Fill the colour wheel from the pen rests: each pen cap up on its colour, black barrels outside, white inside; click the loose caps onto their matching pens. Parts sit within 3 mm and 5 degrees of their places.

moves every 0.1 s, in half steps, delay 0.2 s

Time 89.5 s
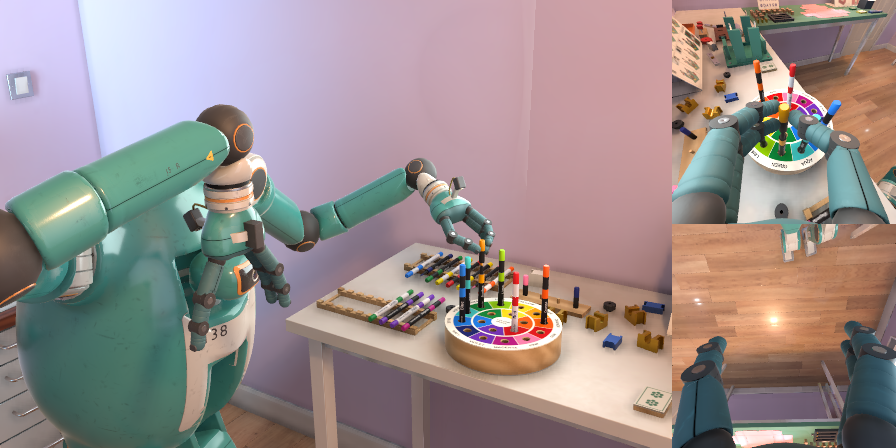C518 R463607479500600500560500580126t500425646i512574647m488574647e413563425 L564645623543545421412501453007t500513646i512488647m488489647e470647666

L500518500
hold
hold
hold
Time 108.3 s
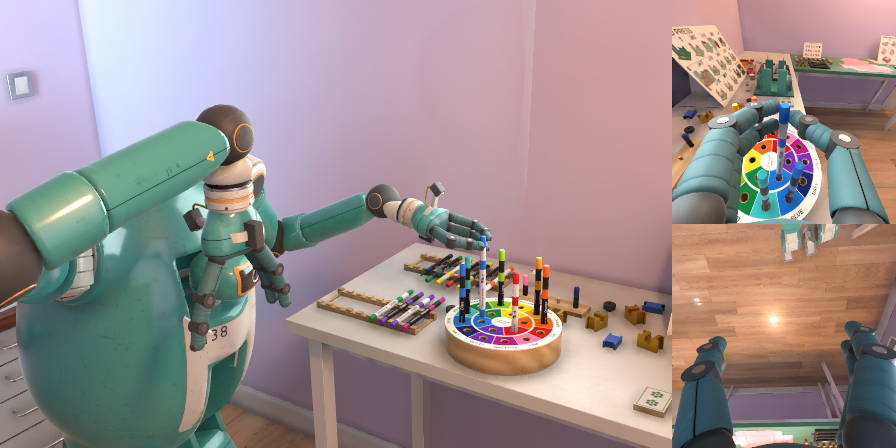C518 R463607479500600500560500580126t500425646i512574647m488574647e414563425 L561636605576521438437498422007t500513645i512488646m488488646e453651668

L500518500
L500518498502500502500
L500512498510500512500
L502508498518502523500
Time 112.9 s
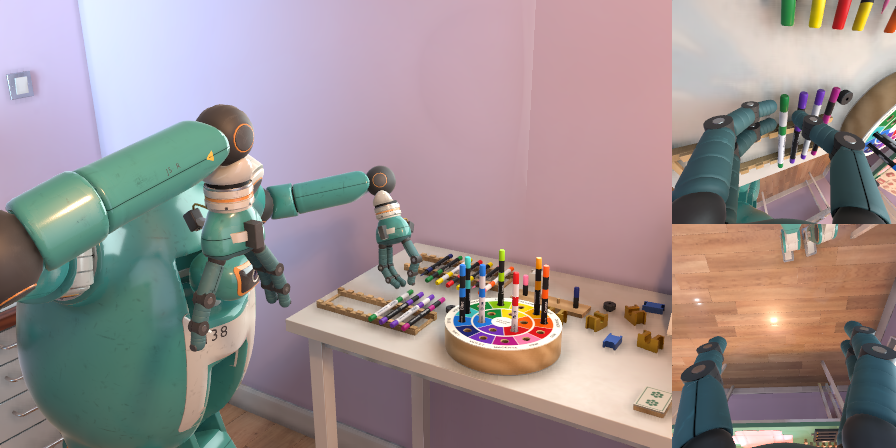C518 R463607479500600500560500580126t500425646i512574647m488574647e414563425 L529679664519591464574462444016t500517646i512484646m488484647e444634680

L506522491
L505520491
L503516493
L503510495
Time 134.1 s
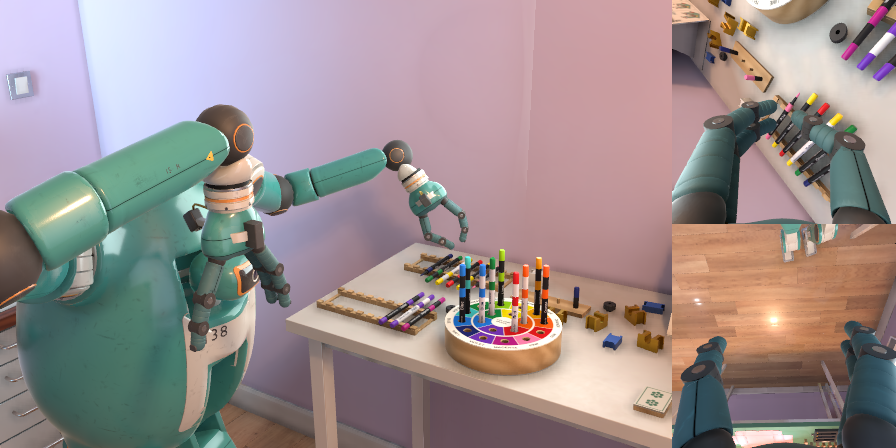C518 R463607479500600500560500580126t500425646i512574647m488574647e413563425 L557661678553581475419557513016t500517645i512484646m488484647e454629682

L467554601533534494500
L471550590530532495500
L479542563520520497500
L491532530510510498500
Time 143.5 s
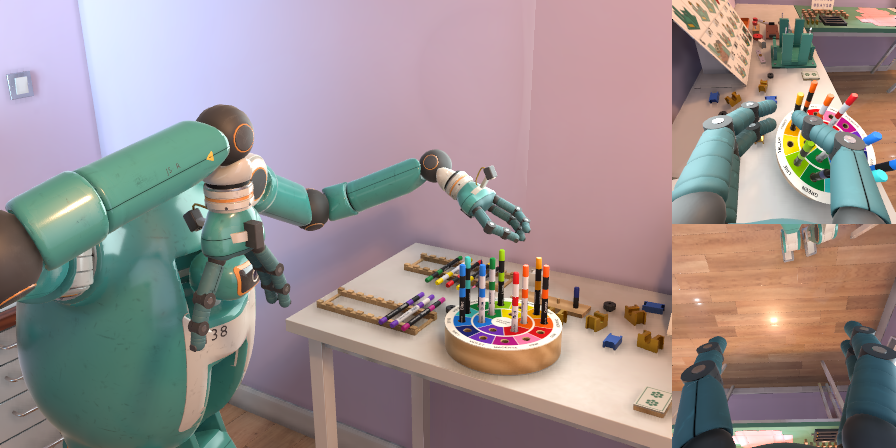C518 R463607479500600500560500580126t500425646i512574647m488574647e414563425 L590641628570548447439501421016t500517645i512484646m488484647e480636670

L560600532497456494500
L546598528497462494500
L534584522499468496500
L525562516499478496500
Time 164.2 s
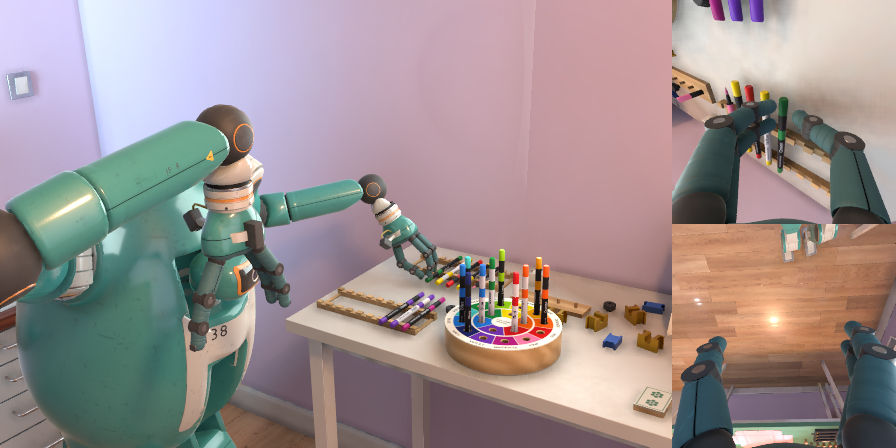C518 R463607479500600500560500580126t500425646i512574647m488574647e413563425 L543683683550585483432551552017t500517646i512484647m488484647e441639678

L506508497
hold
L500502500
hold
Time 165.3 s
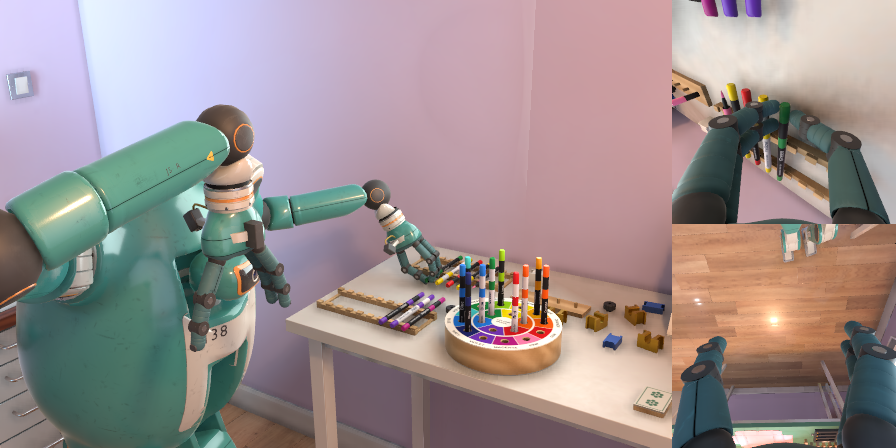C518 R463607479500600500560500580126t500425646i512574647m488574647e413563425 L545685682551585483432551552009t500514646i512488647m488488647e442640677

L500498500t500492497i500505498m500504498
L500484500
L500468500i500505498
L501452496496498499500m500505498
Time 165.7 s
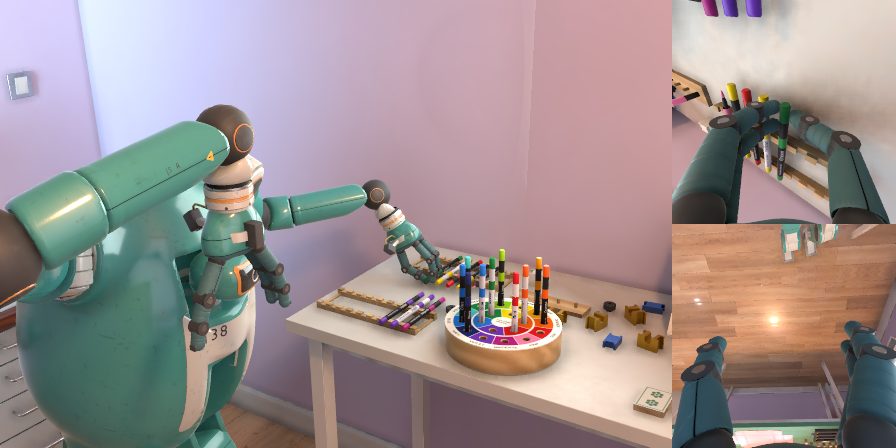C518 R463607479500600500560500580126t500425646i512574647m488574647e413563425 L545684682551585483432551552008t500513645i512488646m488488646e442639677

L506444487489496498500
L514438463471488499500
L522436439451478500500
L527432422438474503500
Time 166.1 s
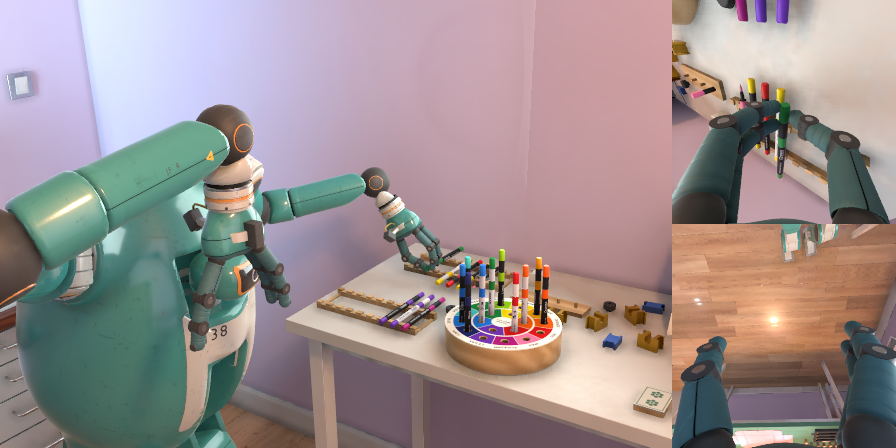C518 R463607479500600500560500580126t500425646i512574647m488574647e413563425 L545673680552583480431555547008t500513645i512488646m488488646e443637679

L529430414430474506500
L531430411427476511500
L533430411427480515500
L533430411426484519500
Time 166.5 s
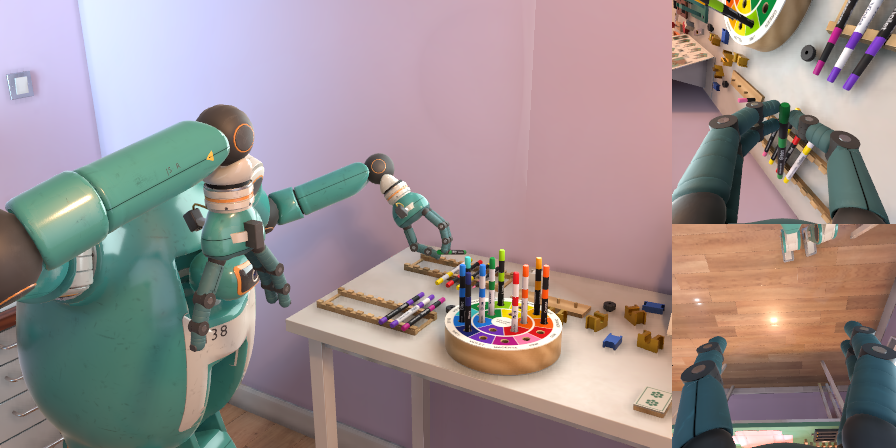C518 R463607479500600500560500580126t500425646i512574647m488574647e413563425 L551660665555572457424564510007t500513645i512488646m488488646e448640677

L533430409427486523500
L533434409428490527500
L531438411430494529500
L527458422440498527500
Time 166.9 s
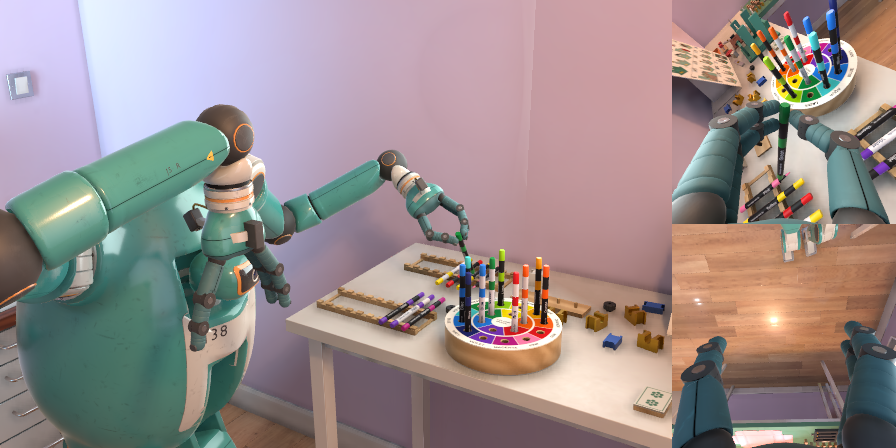C518 R463607479500600500560500580126t500425646i512574647m488574647e413563425 L558642642554545429417542464007t500513645i512488646m488488646e461645671

L521482437451500523500
L516496454464502516500
L511500470475502510500
L505500485
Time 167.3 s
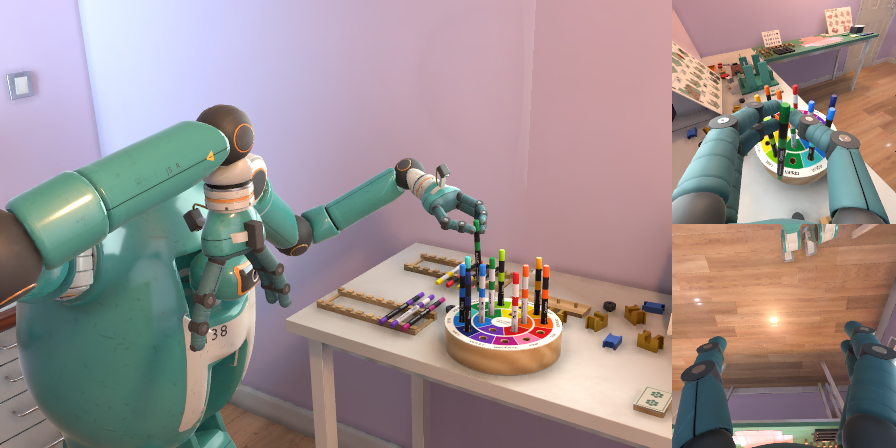C518 R463607479500600500560500580126t500425646i512574647m488574647e413563425 L564634626548522415413507452007t500513645i512488646m488488646e468651664

L501500496496500501500
hold
hold
hold
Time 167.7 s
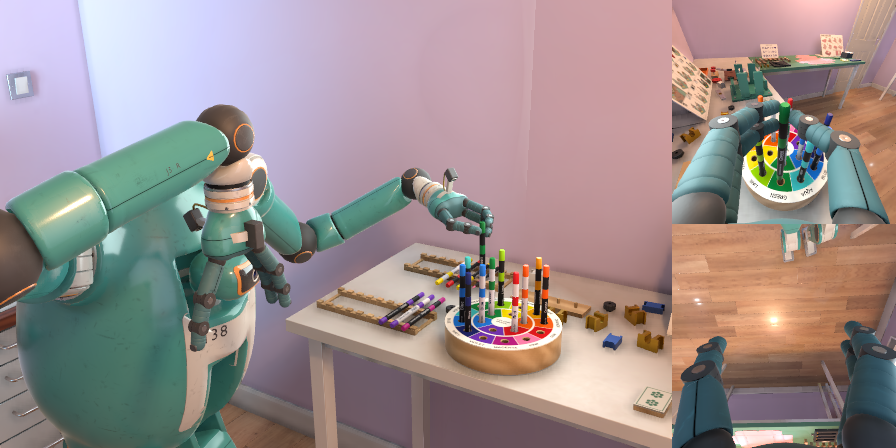C518 R463607479500600500560500580126t500425646i512574647m488574647e413563425 L565634623547517413412500452007t500513645i512488646m488488646e469652663

L500510500500500502500
L502518498501500504500
L502520498
L500518500
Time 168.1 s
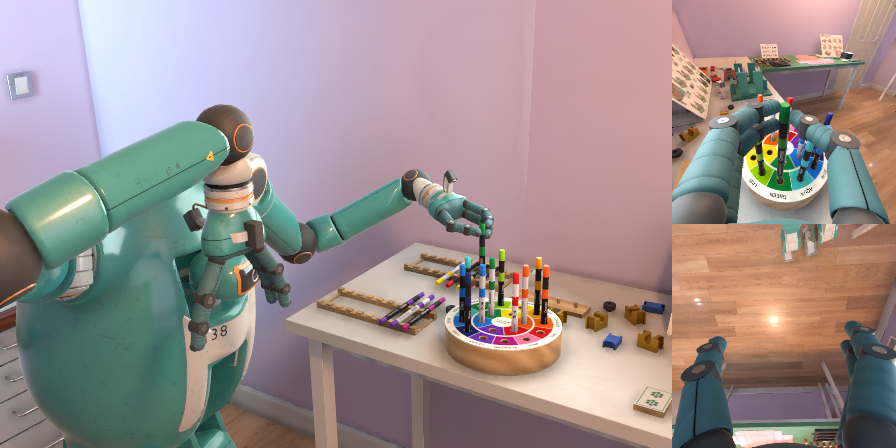C518 R463607479500600500560500580126t500425646i512574647m488574647e413563425 L565636623547518413412499453007t500513645i512488646m488488646e468652662

L500518500
L500518500502500502500
L500520500514500508500
L500524500525500514500
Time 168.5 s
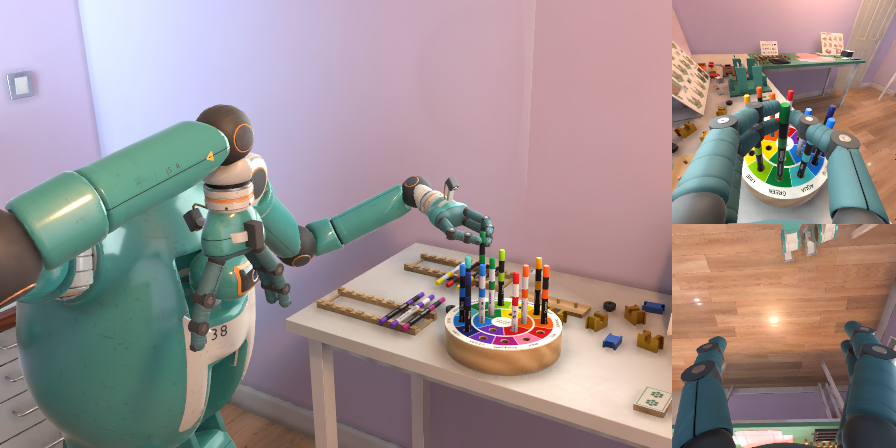C518 R463607479500600500560500580126t500425646i512574647m488574647e413563425 L565640622546519413412499452007t500513645i512488646m488488646e468653662

L500528500529500515500
L502530500527500514500
L502528498520500511500
L500522498514500508500
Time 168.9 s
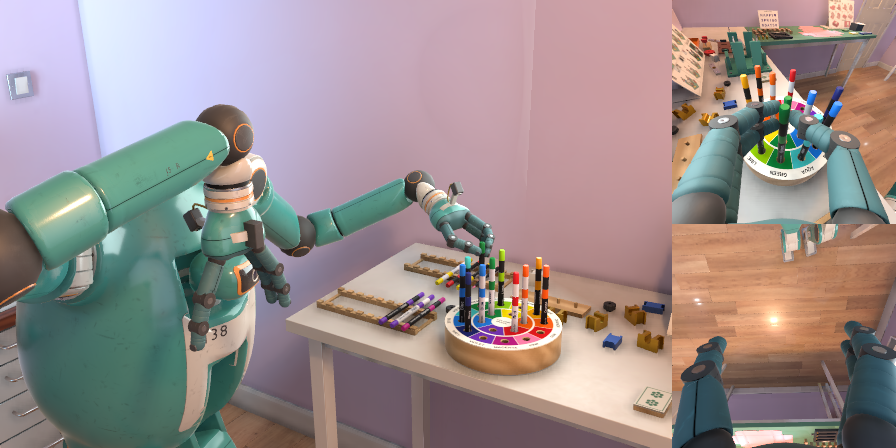C518 R463607479500600500560500580126t500425646i512574647m488574647e413563425 L565646623544537418412499452007t500513645i512489646m488488646e468649666

L500512500
L500504500502500502500
hold
hold
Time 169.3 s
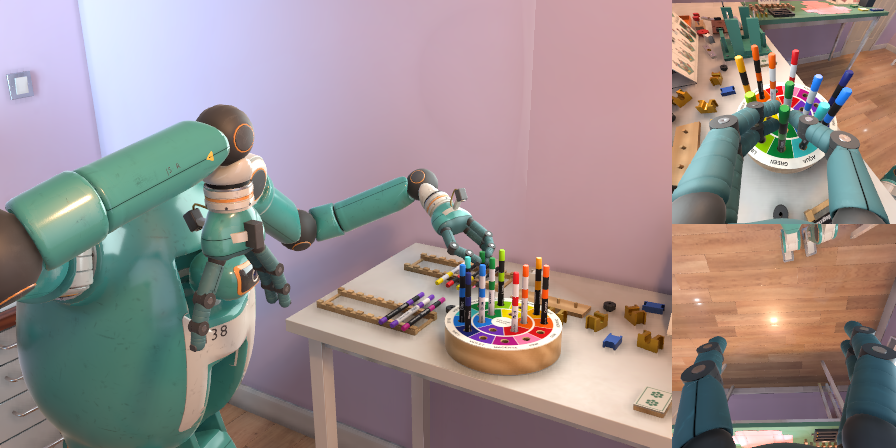C518 R463607479500600500560500580126t500425646i512574647m488574647e413563425 L565650622542546422412499452007t500513645i512489646m488488646e469646668

L500498500t500497499i500502500m500502500
Lt500501500i500500501m500501500
L500494500t500502500i500499500m500499500
L500490500t500503500i500497499m500498499
L500478500m500497499
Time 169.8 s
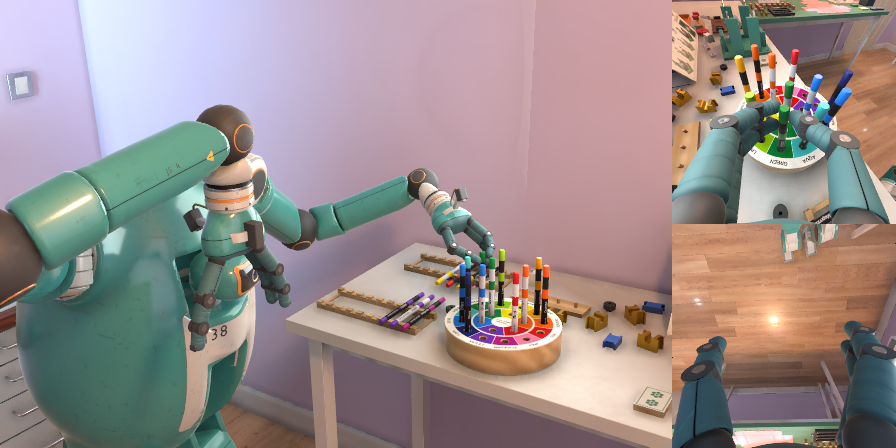C518 R463607479500600500560500580126t500425646i512574647m488574647e413563425 L565649622542546422412499452009t500514646i512488647m488487647e469646668

L500468500t500502500m500497500
L498456502502500498500i500498501
L497452507504502497500t500501500i500498501
L495464515509502494500
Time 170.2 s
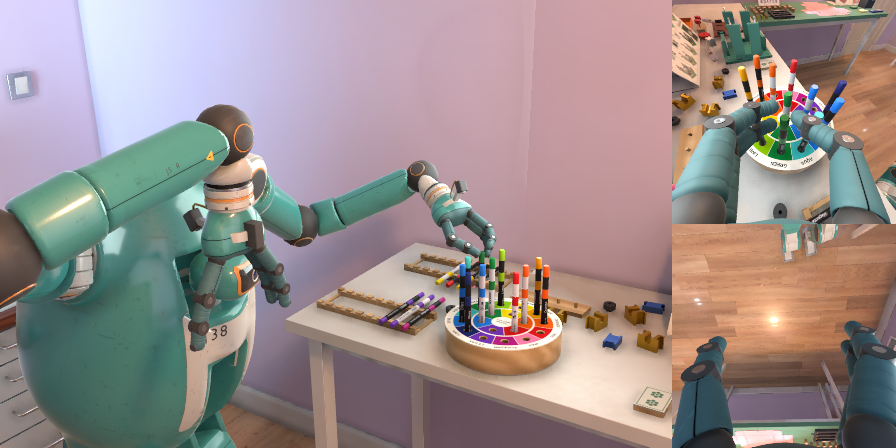C518 R463607479500600500560500580126t500425646i512574647m488574647e413563425 L565643623542546422412500452014t500517646i512486646m488484646e470643670

L492482526516504489500
L483510552533510478500i500499500
L475534578549514467500
L469552589557518466500
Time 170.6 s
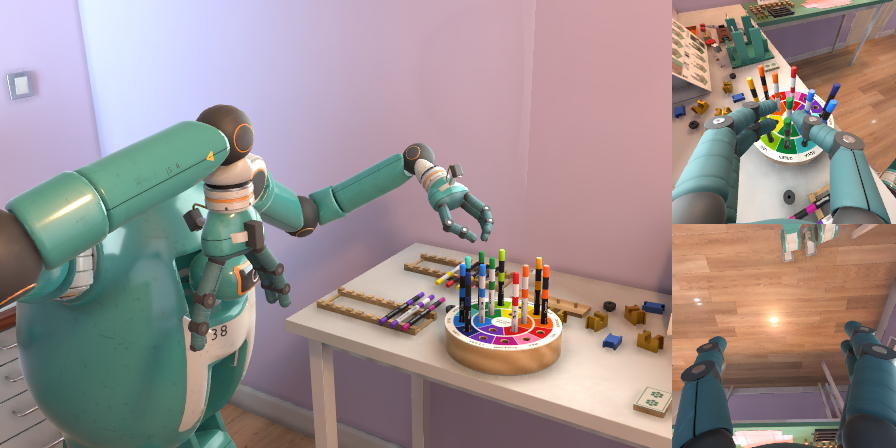C518 R463607479500600500560500580126t500425646i512574647m488574647e413563425 L563639629544552427411514457016t500517646i512484647m488484646e469639673

L469564591561522467500
L470570593564524470500
L470570593565526474500
L470570593565530476500
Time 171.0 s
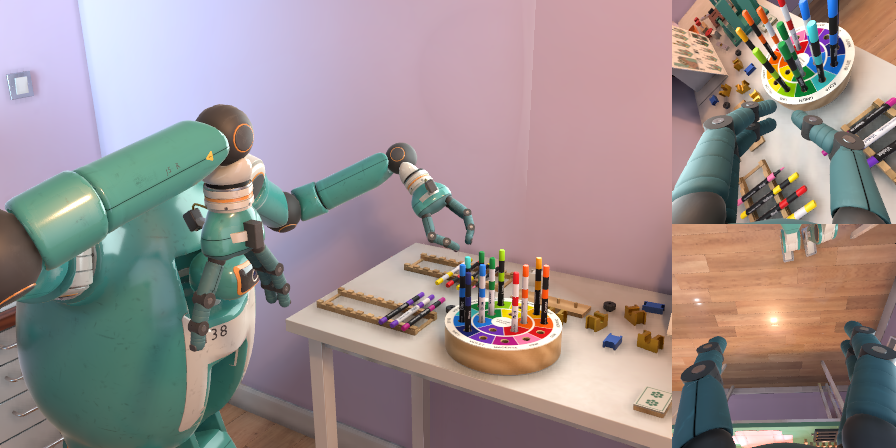C518 R463607479500600500560500580126t500425646i512574647m488574647e413563425 L556652649549569447415550486016t500517646i512484647m488484646e457637677

L470570593564532481500
L469570591565532487500
L472566584559532490500
L482554558542522495500
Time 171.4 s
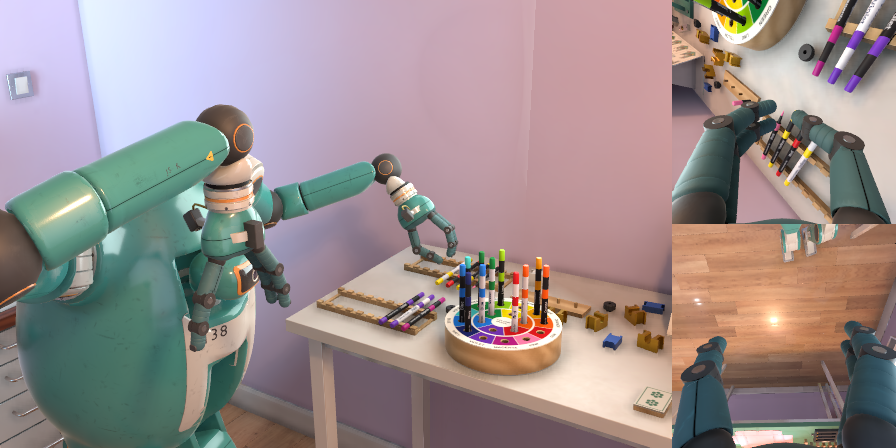C518 R463607479500600500560500580126t500425646i512574647m488574647e413563425 L550668670551581471425558532016t500517646i512484647m488484646e447635680

L489540530522512498500
L496530511510504498500
L499526504504502499500
L500516500
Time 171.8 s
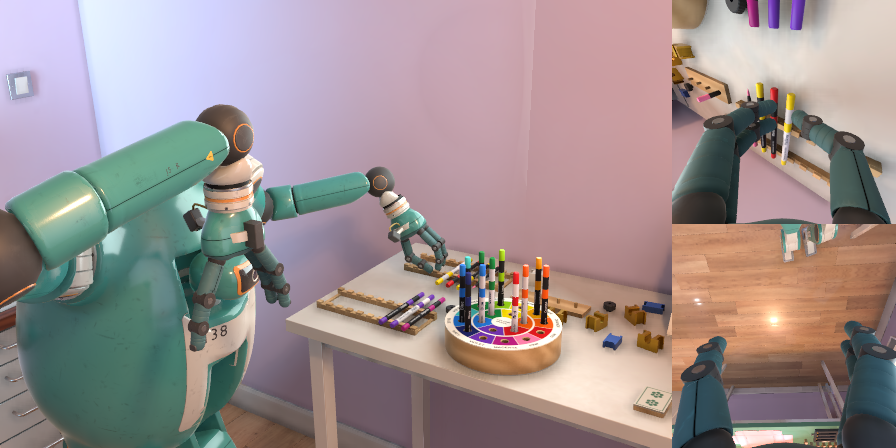C518 R463607479500600500560500580126t500425646i512574647m488574647e413563425 L547677679551584483432552552016t500517646i512484647m488484646e444636679

L500506500
hold
hold
L508508499
L513518496500498500500
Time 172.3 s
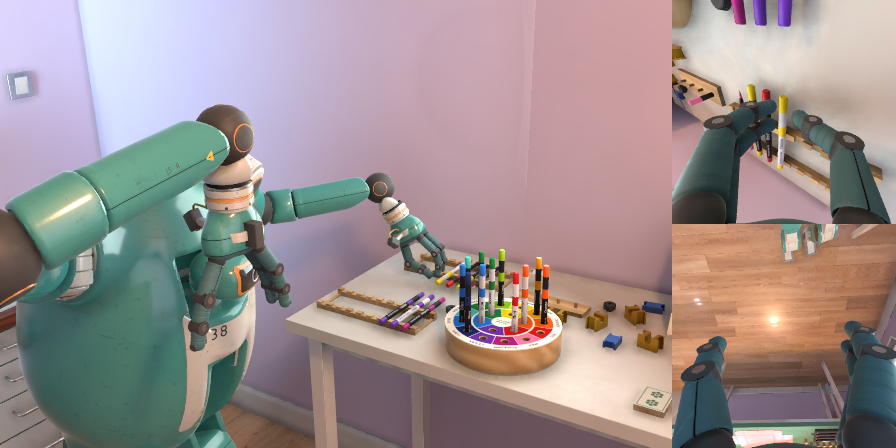C518 R463607479500600500560500580126t500425646i512574647m488574647e413563425 L547680679551584483432552552016t500517646i512484647m488484646e444636679

L515522495
L511520496
L508514499
L506510499
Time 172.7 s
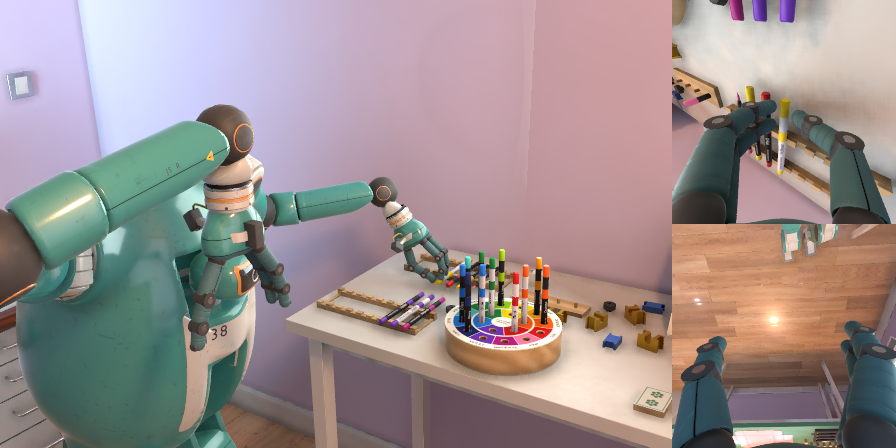C518 R463607479500600500560500580126t500425646i512574647m488574647e413563425 L549683679551584483432551552016t500517646i512484647m488484646e446638678

hold
Lt500501500
hold
hold
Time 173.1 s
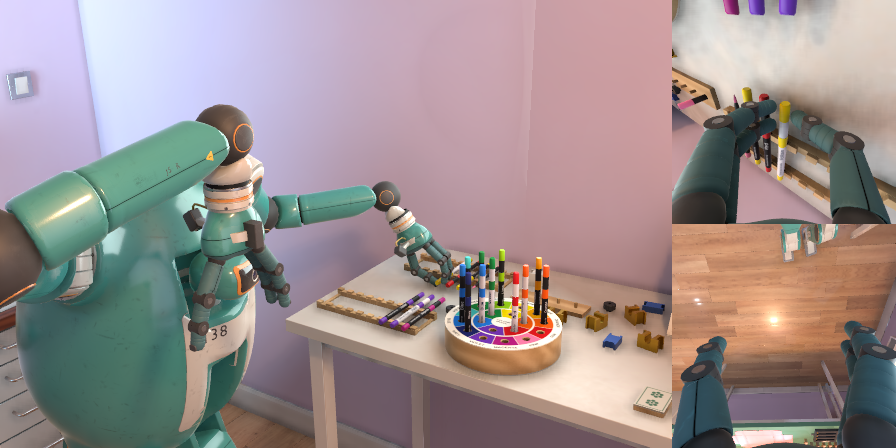C518 R463607479500600500560500580126t500425646i512574647m488574647e413563425 L550685678551584483432551552015t500516645i512484647m488484646e447639678

Lt500497501i500505500m500505500
hold
Lt500496500i500505500m500505500
Lt500499500i500505500m500501500
Lt500497499i500502499m500502499
Lt500494497i500504498m500505498
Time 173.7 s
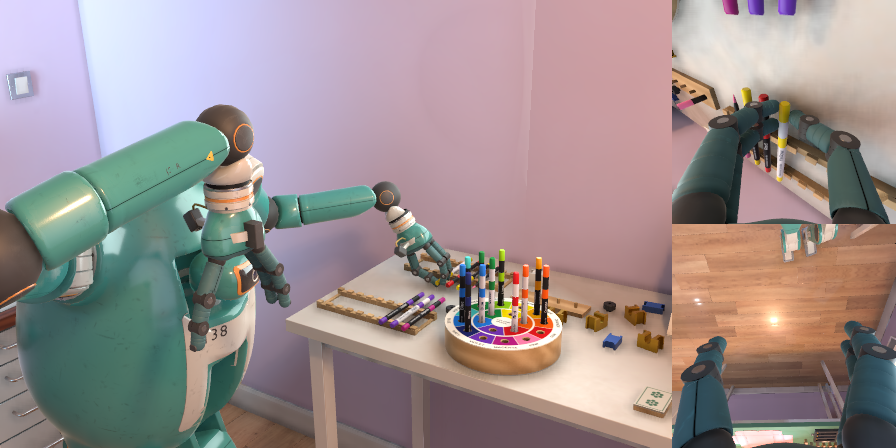C518 R463607479500600500560500580126t500425646i512574647m488574647e413563425 L550685678551584483432551552009t500514646i512488647m488487647e447639678

L500492500t500493497
L500478500t500493497i500505498m500505498
L502458498
L503444493498498498500m500506498
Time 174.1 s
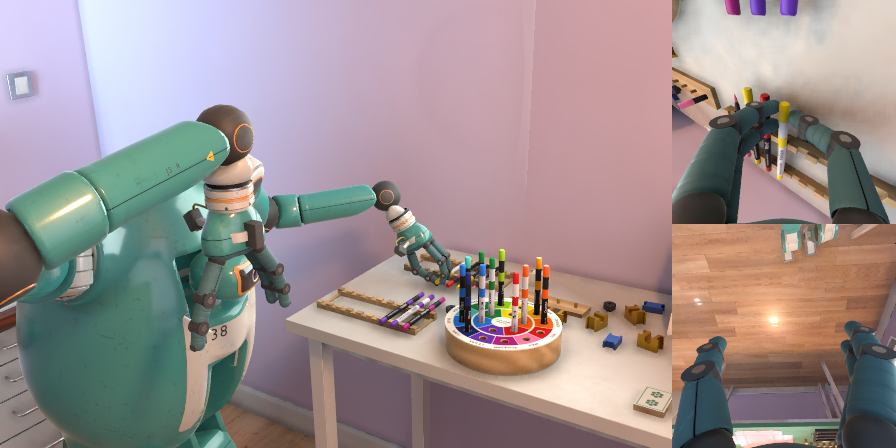C518 R463607479500600500560500580126t500425646i512574647m488574647e413563425 L550683678551584483431552551008t500513645i512488647m488488647e447638678

L515434479487492498500
L529428456473484497500
L540420440462478494500
L542416430457474495500
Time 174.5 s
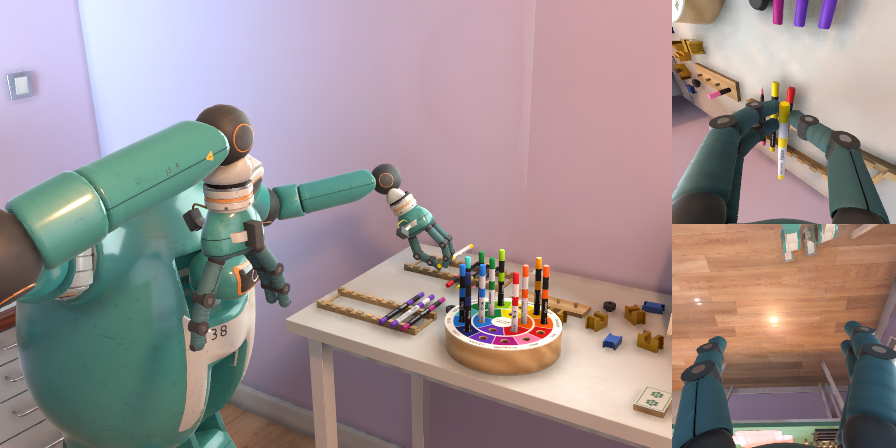C518 R463607479500600500560500580126t500425646i512574647m488574647e413563425 L554669673553582478429557542007t500513645i512488647m488488646e449635680

L542414426453472498500
L542412426451474499500
L540412426449476499500
L537410424447478501500
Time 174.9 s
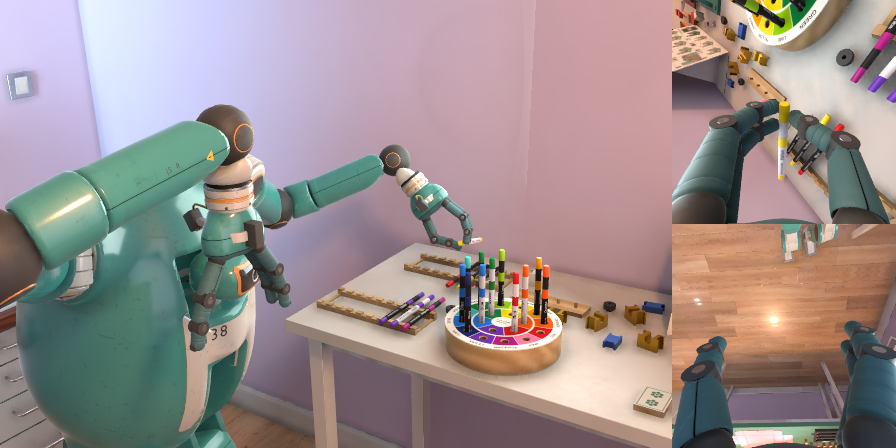C518 R463607479500600500560500580126t500425646i512574647m488574647e413563425 L563650657561571464426567505007t500513645i512488647m488488646e458636678

L535410425446478503500
L532408427446480505500
L528406428445482508500
L526406428445484510500
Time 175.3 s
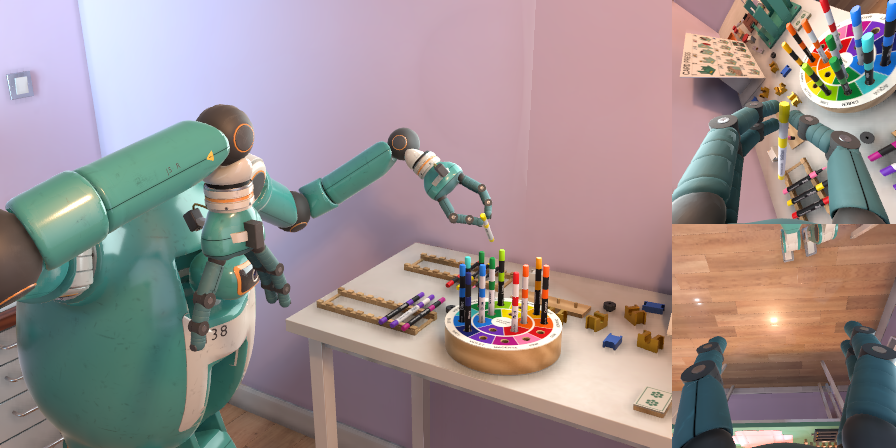C518 R463607479500600500560500580126t500425646i512574647m488574647e413563425 L571630640566555449426559468007t500513645i512488647m488488646e469637674

L524408429443488510500
L520410429441490510500
L515430434443492512500
L512464441449494513500
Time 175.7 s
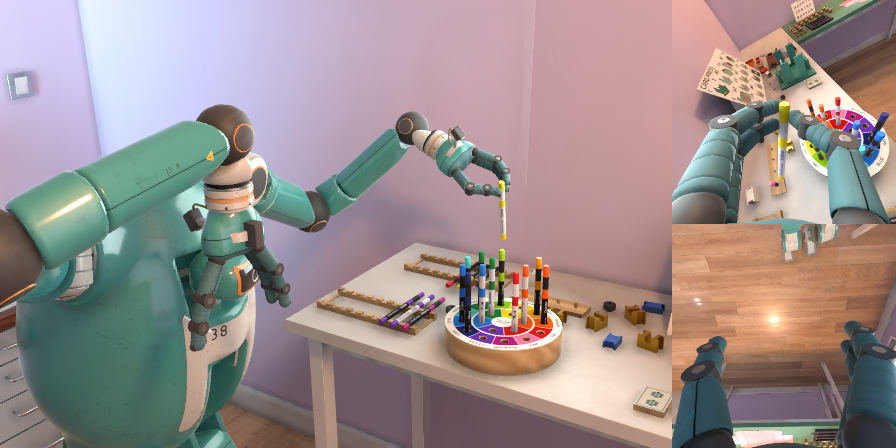C518 R463607479500600499560500580126t500425646i512574647m488574647e413563425 L576609625568536437427533440007t500513645i512488647m488488646e480637670

L508498454459496511500
L505522469471498507500
L503554483483500505500
L502592489490500502500
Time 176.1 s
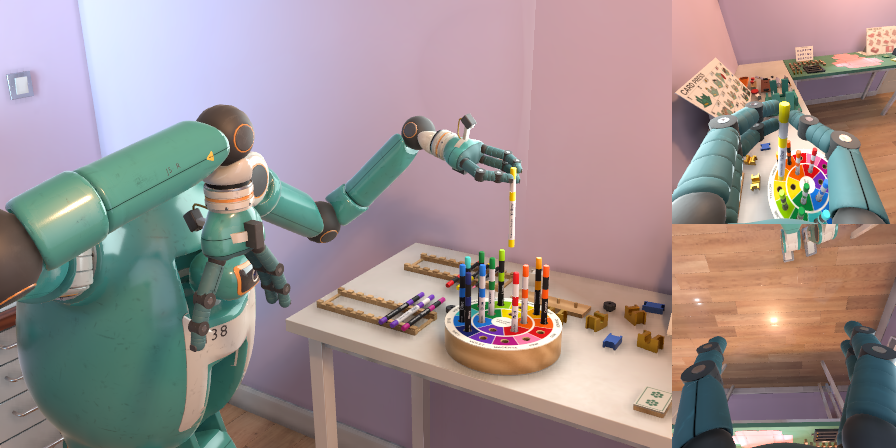C518 R463607479500600500560500580126t500425646i512574647m488574647e413563425 L578606614568521430428507431007t500513645i512488647m488488646e482643663

L501608494492500501500
L501600496494500501500
L501576496
L499552496498500500500
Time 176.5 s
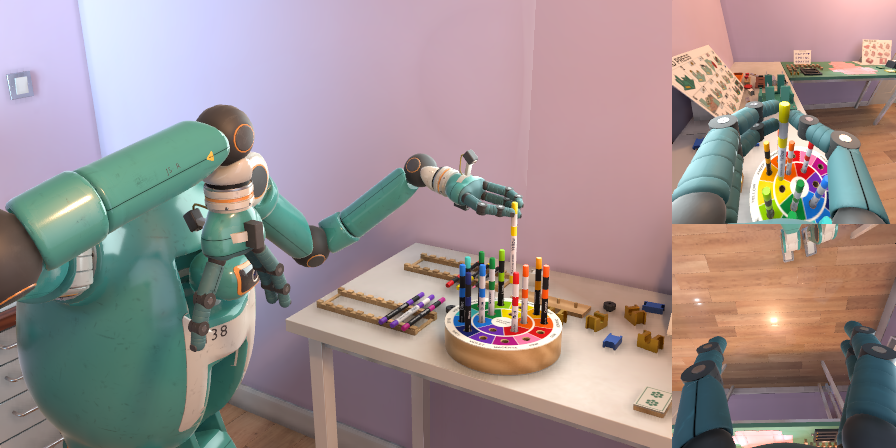C518 R463607479500600500560500580126t500425646i512574647m488574647e413563425 L578627612568518429427501431007t500513645i512488647m488488646e474655656

L500532498498500502500
L500514500
hold
hold
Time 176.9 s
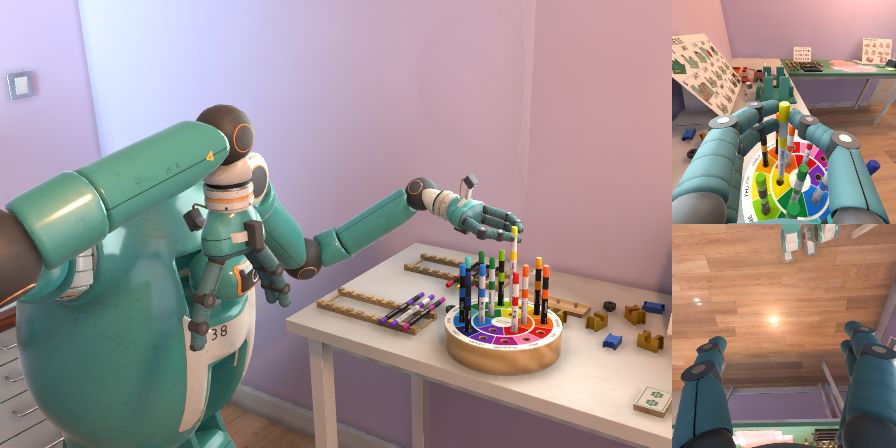C518 R463607479500600500560500580126t500425646i512574647m488574647e413563425 L578634612568517429427500431007t500513645i512488647m488488646e472658654

hold
L500510500
L500520498502500498500
L500522498
L500518500
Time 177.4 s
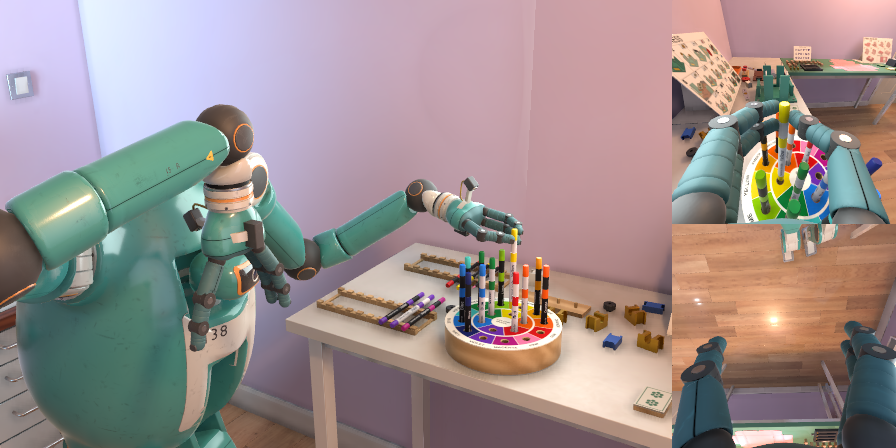C518 R463607479500600500560500580126t500425646i512574647m488574647e413563425 L578637612568517429427501431007t500513645i512488647m488488646e471659653

L500516500
L500516500502500502500
L502510500512500512500
L502504500522500522500
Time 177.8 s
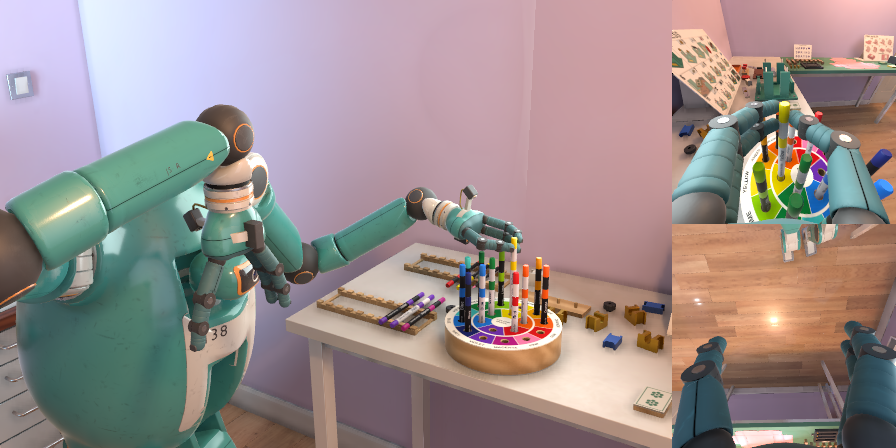C518 R463607479500600500560500580126t500425646i512574647m488574647e413563425 L578640612568518429428501431007t500513645i512488647m488488646e470660652

L502502498527500528500
L502506498529500527500
L504508497529500527500
L504510497529500527500
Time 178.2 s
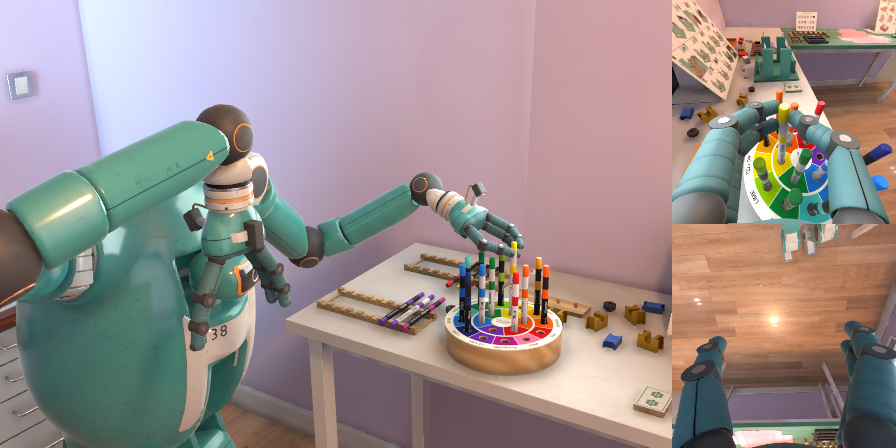C518 R463607479500600500560500580126t500425646i512574647m488574647e413563425 L578642611562543434427501431007t500512645i512489646m488488647e476650661

L502512498529500527500
L501514496529500527500
L503516495527500528500
L503518495527498528500t500496499i500501500m500507497
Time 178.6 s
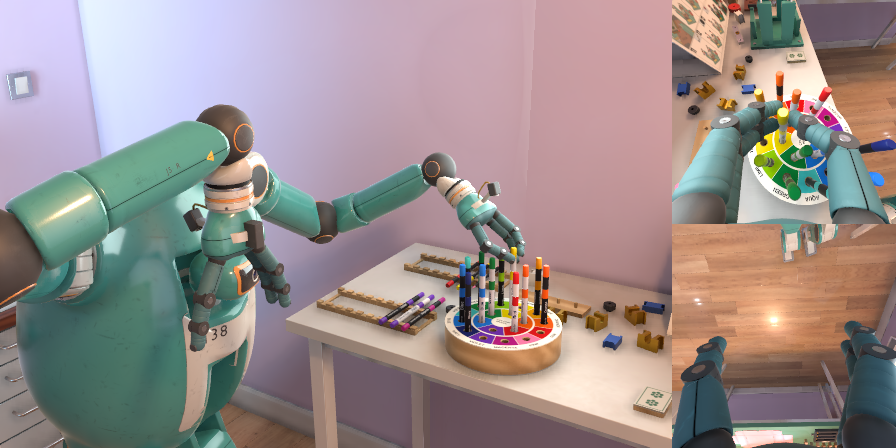C518 R463607479500600500560500580126t500425646i512574647m488574647e413563425 L578646611551567447427501432005t500511645i512491645m488488647e485638665

L504518497529498527500
L504518497527500526500
L502510498517500517500
Li500501500
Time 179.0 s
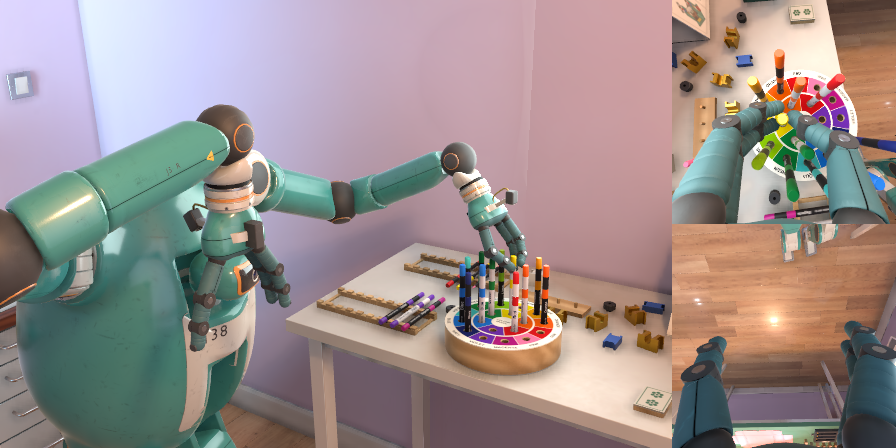C518 R463607479500600499560500580126t500425646i512574647m488574647e413563425 L579649611538584461428501431004t500511645i512492645m488488646e493630665

hold
hold
Lt500497499m500505498
L500500500t500499500m500502500
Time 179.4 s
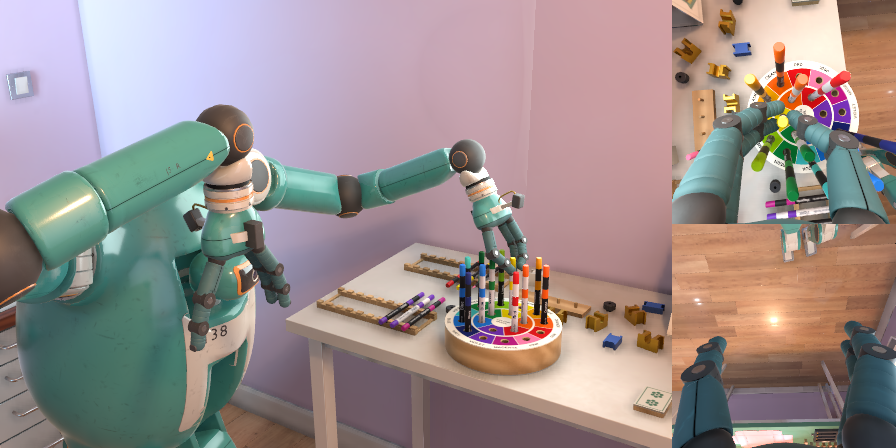C518 R463607479500600500560500580126t500425646i512574647m488574647e413563425 L579650611534588466428501431003t500511645i512493645m488488646e498626663

L500496500t500501500i500499500m500499500
L500490500t500502500i500497500m500498500
L500480500t500503500i500495500m500497500
L500466500t500503500m500497500
L500454502500502498500t500503500i500495501m500498500
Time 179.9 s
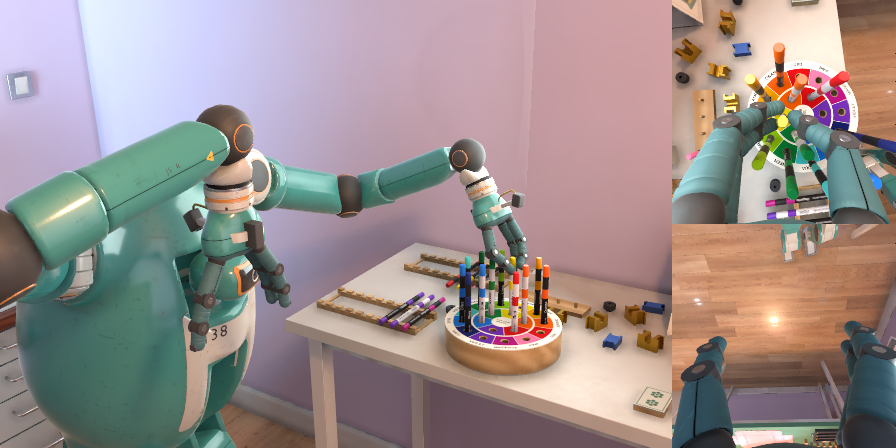C518 R463607479500600500560500580126t500425646i512574647m488574647e413563425 L579649611534588466428501431007t500513645i512491645m488487647e498625663

L497450507502504498500i500496501
L494462513504508497500t500502500i500496501
L488478526507514493500
L476492559517528483500
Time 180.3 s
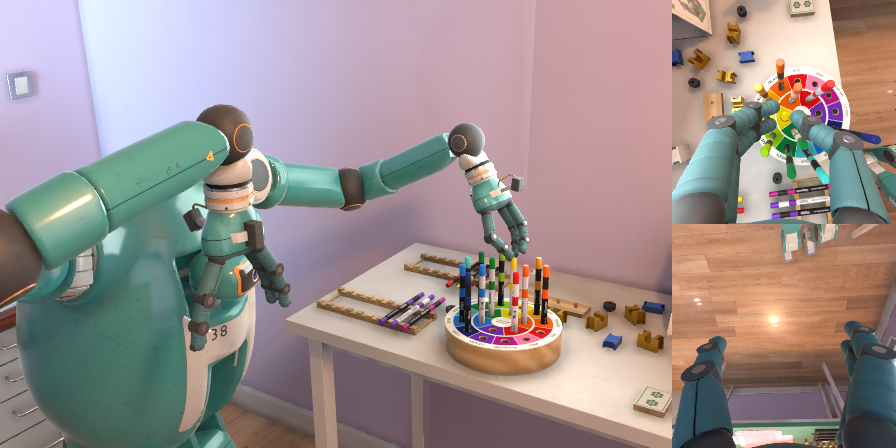C518 R463607479500600500560500580126t500425646i512574647m488574647e413563425 L578639612534587466426502433014t500516645i512486646m488484647e499620664

L463502588526544475500
L458514597530548474500
L461532592530546476500
L465552587531546478500
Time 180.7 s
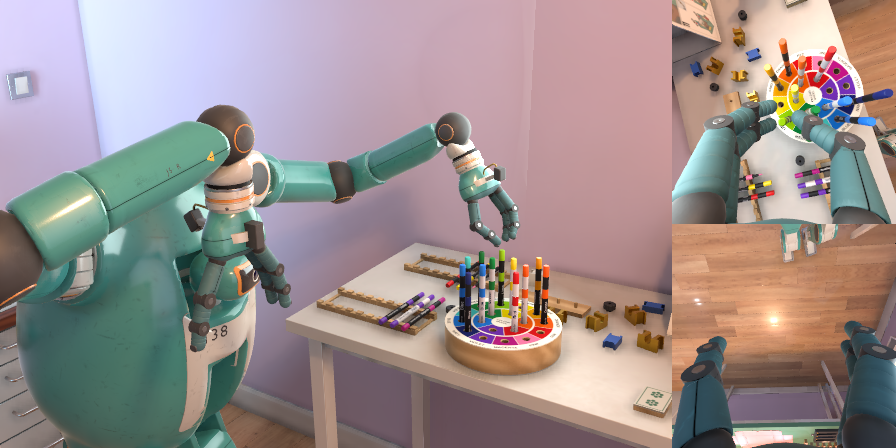C518 R463607479500600500560500580126t500425646i512574647m488574647e413563425 L573638626538587469414522454016t500517645i512484646m488484647e487620673

L465566587531546478500
L465572587531544480500
L463574588531542480500
L465574587531544480500
